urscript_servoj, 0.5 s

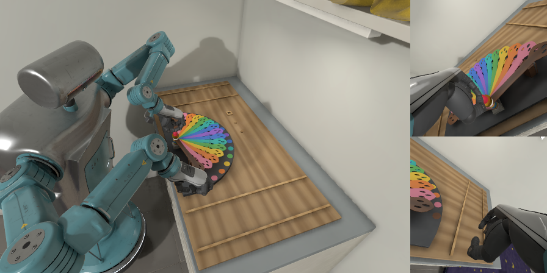R joints 132 47 -98 120 73 -80 75, 559 -169 124, 0 0 -100, 100 0 0, 13, tips 17 27 107, 17 67 108, 6 43 74. L joints 140 30 -101 135 85 -100 131, 450 132 103, 0 0 -100, -87 -50 0, 0, tips 17 -39 106, 19 -50 108, 6 -44 69. Torso joints 124. Base. Camera 615 -570 719, -5 74 -67, 100 7 1
servoj([2.3098, 0.8125, -1.7084, 2.0873, 1.2814, -1.3921, 1.3090]) # right
rq_move(221) # right
set_thumb([0.017, 0.027, 0.107]) # right
set_index([0.017, 0.067, 0.108]) # right
set_middle([0.006, 0.043, 0.074]) # right
servoj([2.4413, 0.5195, -1.7622, 2.3580, 1.4892, -1.7386, 2.2872]) # left
rq_move(255) # left
set_thumb([0.017, -0.039, 0.106]) # left
set_index([0.019, -0.050, 0.108]) # left
set_middle([0.006, -0.044, 0.069]) # left
set_torso([0.124])
set_base([0.000, 0.000, 0.0000])

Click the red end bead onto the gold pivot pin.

servoj([2.3089, 0.8101, -1.7087, 2.0829, 1.2817, -1.3914, 1.3071]) # right
set_middle([0.006, 0.044, 0.074]) # right
servoj([2.4167, 0.5165, -1.7846, 2.3669, 1.4560, -1.7296, 2.3034]) # left
set_thumb([0.019, -0.056, 0.096]) # left
set_index([0.022, -0.036, 0.097]) # left
set_middle([0.006, -0.044, 0.066]) # left
set_base([0.000, 0.000, -0.0001])
